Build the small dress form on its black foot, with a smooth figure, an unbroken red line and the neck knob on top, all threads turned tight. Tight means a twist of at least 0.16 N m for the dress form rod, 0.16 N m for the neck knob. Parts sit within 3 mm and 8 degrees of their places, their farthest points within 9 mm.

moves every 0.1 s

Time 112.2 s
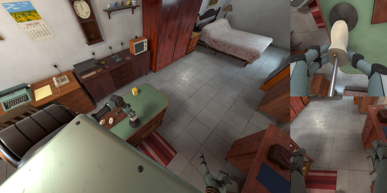C551 R592665260558550564573503432126t500425646i512574647m488574647e518607160 L468687355535593508455509589028t500523644i512477646m488478646e404620285 E530552

hold
L499506500t500484495i500514496m500514496
L499505500t500501500i500501500m500501500
L499504500t500501500i500499500m500499500
L498503500t500502500i500497500m500497500
L498501500t500503500i500496500m500497500
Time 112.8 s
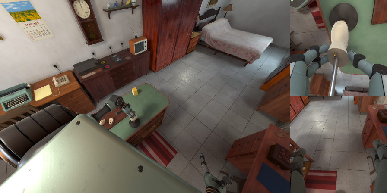C551 R592665259558550564573503432126t500425646i512574647m488574647e518606160 L467687354535593508454510588034t500526645i512474647m488476646e403620285 E530552

L498499500t500508500i500492500m500492500
L496495500t500514500i500488500m500487500
L492490499500499500500t500511501
L485487496498496501500
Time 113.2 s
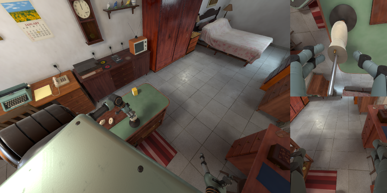C551 R592665259558550564573503432126t500425646i512574647m488574647e518606160 L466684354535593508453509588057t500538645i512464647m488464646e400618285 E530552

L478487494496494503500
L470492494494490504500
L465499495493486505500
L461508497492483506500
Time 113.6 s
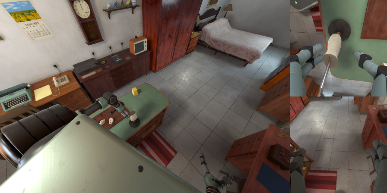C551 R592665259558550564573503432126t500425646i512574647m488574647e518607160 L453681351527596506439513578060t500539646i512462647m488463646e390609287 E530552

L462516499492483507500t500499500i500501500m500500501
L463523502493483508500
L464527504494483508500
L465530505494482508500
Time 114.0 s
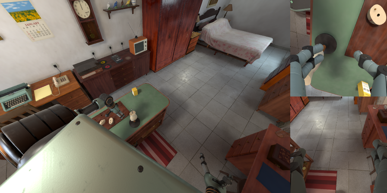C551 R592665259558550564573503432126t500425646i512574647m488574647e518606160 L438690352516599502420512558059t500539646i512463647m488462647e388607288 E530552

L466530505494482508500
L467531505495483508500
L466531506495483509500
L466532505495482509500
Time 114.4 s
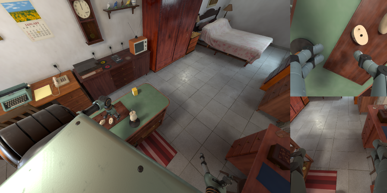C551 R592665259558550564573503432126t500425646i512574647m488574647e518606160 L424702354505600496407506535059t500539646i512463647m488463647e394612289 E530552

L467531505496482508500
L469529505496483508500
L473525505497486507500
L479519504498490505500
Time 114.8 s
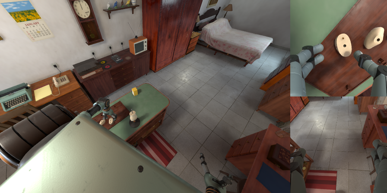C551 R592665259558550564573503432126t500425646i512574647m488574647e518606160 L413711355497600492401498515059t500539646i512463647m488463647e401616294 E530552

L486514503499493504500
L492508502
hold
hold
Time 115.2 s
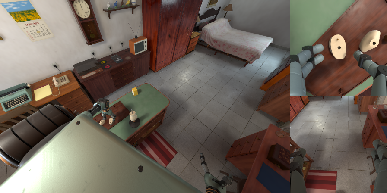C551 R592665259558550564573503432126t500425646i512574647m488574647e518606160 L410714355494599490401495509059t500539646i512463647m488463647e403616295 E530552

hold
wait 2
L499504503
hold
hold
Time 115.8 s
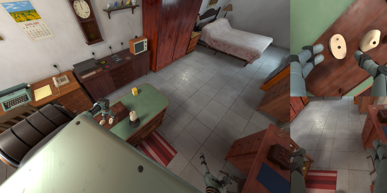C551 R592665259558550564573503432126t500425646i512574647m488574647e518606160 L410714355494599490401495509059t500539646i512463647m488463647e404616296 E530552

hold
L499506502
L499509501
L499515501
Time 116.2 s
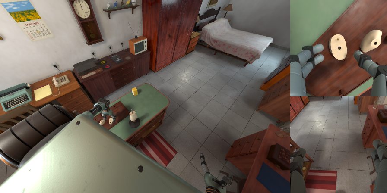C551 R592665259558550564573503432126t500425646i512574647m488574647e518606160 L410716355494599490401495509059t500539646i512463647m488463647e405617296 E530552

L498520502499500500500
L498525503
L498526503
L498524503
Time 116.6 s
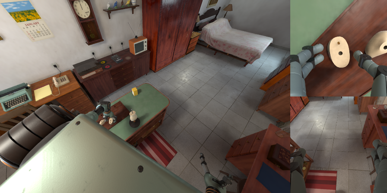C551 R592665259558550564573503432126t500425646i512574647m488574647e518606159 L410725355494599490401495509059t500539646i512463647m488463647e412619300 E530552

L497519503t500496500i500504500m500504500
L497513502t500495500i500505500m500505500
L498509502t500495500i500505500m500505500
Lt500495500i500505500m500505500
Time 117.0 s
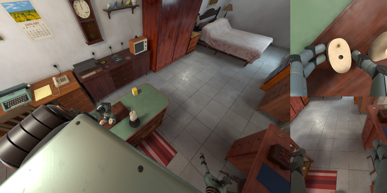C551 R592665259558550564573503432126t500425646i512574647m488574647e518606160 L410728355494599490401495509050t500534646i512467647m488467647e416619304 E530552

L498506503t500494500i500505500m500506500
Lt500494500i500505500m500506500
Lt500494500i500505500m500506500
Lt500499500i500501500m500506500
Lt500498499m500501499
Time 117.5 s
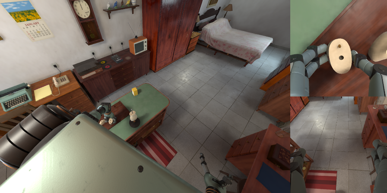C551 R592665259558550564573503432126t500425646i512574647m488574647e518606160 L410728355494599490401495509040t500529646i512471647m488473647e416619304 E530552

Lt500488497i500509498m500508498
Lt500477492i500517495m500515495
Lt500470488i500523493m500522493
Lm500522492
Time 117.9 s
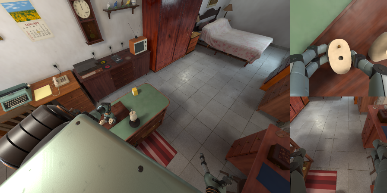C551 R592665259558550564573503432126t500425646i512574647m488574647e518607160 L410728355494599490401495509037t500527645i512472647m488474647e417619304 E530552

Li500523493m500523493
Lm500523492
L498504503t500473489
hold
L498504503
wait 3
L498501502
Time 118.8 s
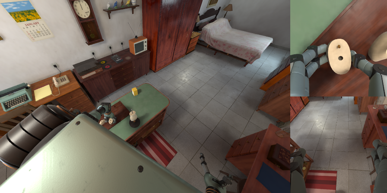C551 R592665259558550564573503432126t500425646i512574647m488574647e518606160 L410728355494599490401495509036t500526645i512472647m488474647e416619304 E530552

L499497502
L500490502500498499500
L502483502500495499500
L508475502500489500500
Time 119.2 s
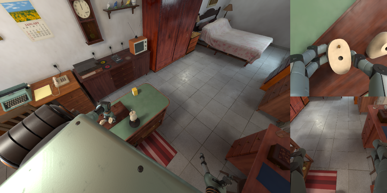C551 R592665259558550564573503432126t500425646i512574647m488574647e518606159 L411723355494599490400495506036t500526645i512472647m488474647e411619299 E530552

L515470503500483500500
L521466504500476500500
L525464505500471500500
L527464505500469499500
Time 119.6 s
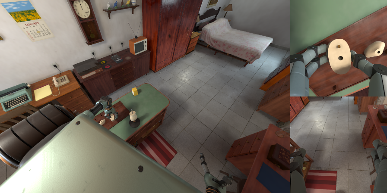C551 R592665259558550564573503432126t500425646i512574647m488574647e518607160 L419708356497599489403494475036t500526645i512472647m488474647e403616295 E530552

L528463504500468499500
L528463504500468500500
L529463504500467500500
L528463504500467500500
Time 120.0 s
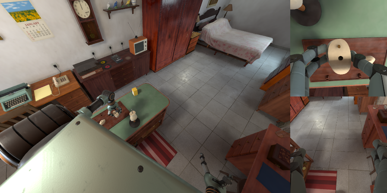C551 R592665259558550564573503432126t500425646i512574647m488574647e518607160 L431692357502599490424495435036t500526645i512472647m488474647e398613295 E530552

L528463503500467499500
L527463503500468499500
L528463503500467500500
L528464502499467500500
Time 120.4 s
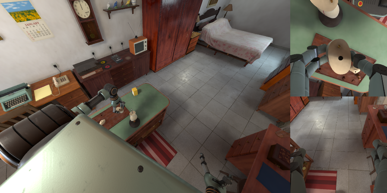C551 R592665259558550564573503432126t500425646i512574647m488574647e518607160 L443676358506599492461495408036t500526645i512472647m488474647e396610297 E530552

L529466501500467500500
L529468499500468499500
L530471497500468499500
L529478494500469499500
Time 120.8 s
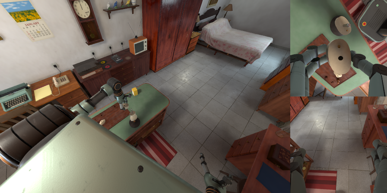C551 R592665259558550564573503432126t500425646i512574647m488574647e518606160 L456662358510599496505496400036t500526645i512472647m488474647e398611299 E530552

L529484492500471499500
L523494492500477498500
L516501493500484499500
L507505496500491499500
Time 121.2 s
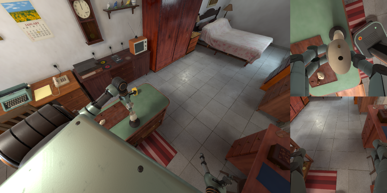C551 R592665259558550564573503432126t500425646i512574647m488574647e517606160 L466658355512599500538496408036t500526645i512472647m488474647e406617297 E530552

L502505498
L498505500
hold
L498502500
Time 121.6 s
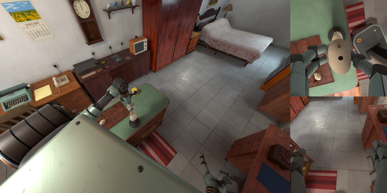C551 R592665259558550564573503432126t500425646i512574647m488574647e518606160 L467659354512599500541495409036t500526645i512472647m488474647e407618296 E530552

hold
hold
hold
L496501500
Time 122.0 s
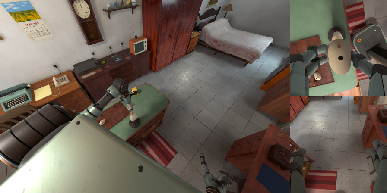C551 R592665259558550564573503432126t500425646i512574647m488574647e518606160 L468659354512599500541495409036t500526645i512472647m488474647e407618296 E530552

hold
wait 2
L498502499
L498503499500499500500
L498505499500498500500
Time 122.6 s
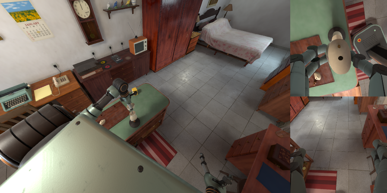C551 R592665259558550564573503432126t500425646i512574647m488574647e518606160 L467659354512599500541495409036t500526645i512472647m488474647e407618296 E530552

L498507499500497500500
L498508499i500524492
L498508500500499500500
L498508500
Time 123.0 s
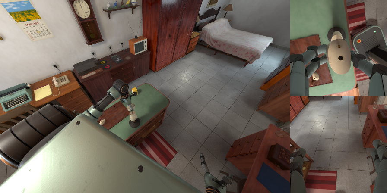C551 R592665259558550564573503432126t500425646i512574647m488574647e518606160 L467662354512599501544495410036t500526645i512472646m488474646e407619295 E530552

L498507500
L498505500
hold
L498502500
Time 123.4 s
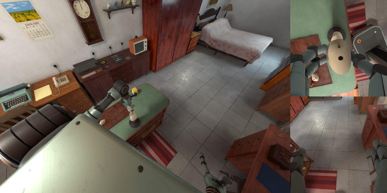C551 R592665259558550564573503432126t500425646i512574647m488574647e518606160 L468663354512599501544495411036t500526645i512472646m488474646e408620294 E530552

hold
hold
L497504500t500469486i500527490m500526490
L498507500t500468486i500528490m500527490
L498515500500499499500
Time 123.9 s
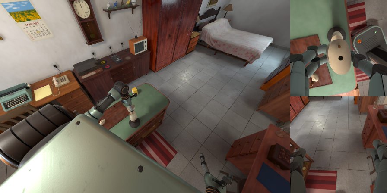C551 R592665259558550564573503432126t500425646i512574647m488574647e518606160 L468665354512599501545495411036t500526645i512472646m488474646e408620293 E530552

L498522500
L498527500
L498529500
L498525500
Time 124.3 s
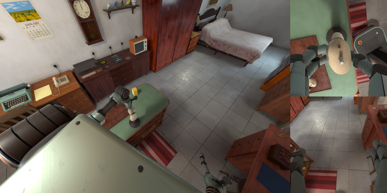C551 R592665259558550564573503432126t500425646i512574647m488574647e518606160 L467675354513599501545495411036t500526645i512472646m488474646e411623290 E530552

L499520500
L499514500501500499500
L498510500
L497509499502500498500
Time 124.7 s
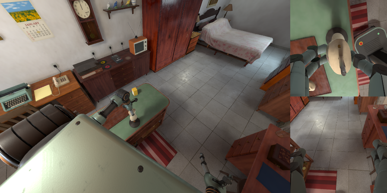C551 R592665259558550564573503432126t500425646i512574647m488574647e518607160 L467680354514599502545495411036t500526645i512472646m488474646e413624288 E530552

L498508499502500497500
L498507500502501497500
L498508499502501498500
L498508499
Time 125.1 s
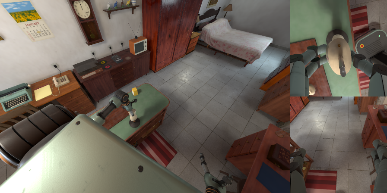C551 R592665260558550564573503432126t500425646i512574647m488574647e518607160 L467681354517598505545497411036t500526645i512472646m488475646e411623287 E530552

L498508500500500499500
L498508500
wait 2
L498507500
L498506500
L498505500500504500500
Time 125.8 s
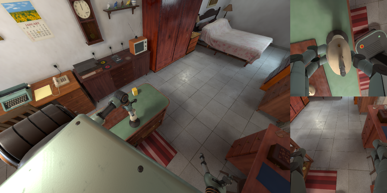C551 R592665260558550564573503432126t500425646i512574647m488574647e517607160 L467681354518598505545497411036t500526645i512472646m488474646e410623287 E530552

L498504500500509500500
L498503500500516500500
L498503501500521500500
L499503501500525500500
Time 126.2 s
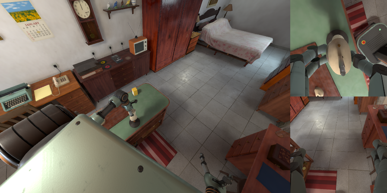C551 R592665259558550564573503432126t500425646i512574647m488574647e517606160 L467681354518598502526497404036t500526645i512472646m488475646e410623288 E530552

L499503500500526500500
L499503500500524500500
L499503500499521500500t500475491i500522493m500521494
L499503500499514499500t500491498i500508499m500507499
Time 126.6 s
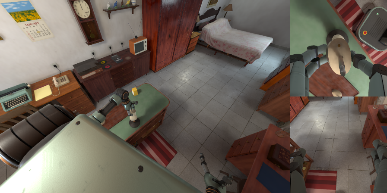C551 R592665259558550564573503432126t500425646i512574647m488574647e517606160 L467681354517598496494497400036t500526645i512472646m488474646e413623291 E530552

L499503500500509499500t500501500i500499500m500499500
Lt500502500i500498500m500498500
L499503499500502500500t500503500i500497500m500497500
L498502499t500504500i500497500m500497500
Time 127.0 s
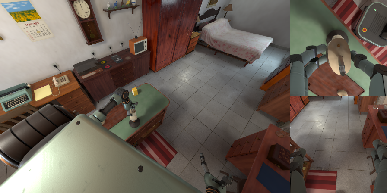C551 R592665259558550564573503432126t500425646i512574647m488574647e518606160 L468681354518598495487497401041t500529645i512469647m488472646e413623291 E530552

L498500500t500505500i500496500m500495500
L496495501t500512500i500489500m500487500
L494492501500501500500t500519500i500482500m500481500
L486494502500502501500t500519500i500483500m500481500
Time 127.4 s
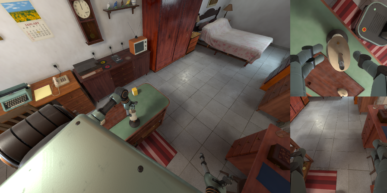C551 R592665259558550564573503432126t500425646i512574647m488574647e517606160 L467679354518598494486497401058t500537645i512462647m488463647e411622292 E530552

L477501502501504502500t500513500
L466511502502506504500
L458521500502507505500
L453527499502508505500
